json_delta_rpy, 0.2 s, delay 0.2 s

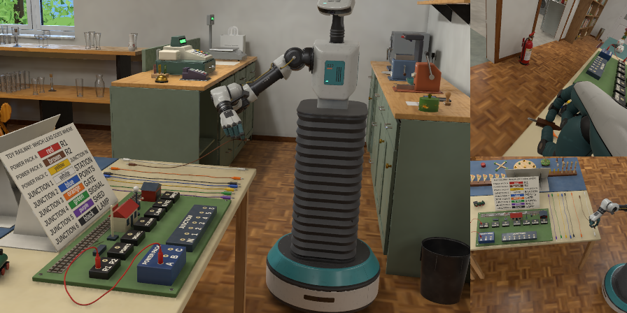R 511 -335 893, 4 37 -93, 94 29 16, 0, tips 18 35 106, 20 56 108, 7 45 63, -10 43 56, -22 41 51. Base. Camera 2615 45 1416, -95 -18 -26, -20 98 2

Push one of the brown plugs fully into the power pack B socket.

{"arm": {"position": {"x": -0.9, "y": -16.2, "z": 45.0}, "rotation": {"roll": -1.8, "pitch": -4.6, "yaw": 6.4}, "grip": 0.01, "thumb": {"thumb_x": 0.0, "thumb_y": 3.1, "thumb_z": -2.1}, "index": {"index_x": 0.7, "index_y": -2.1, "index_z": -2.0}}}
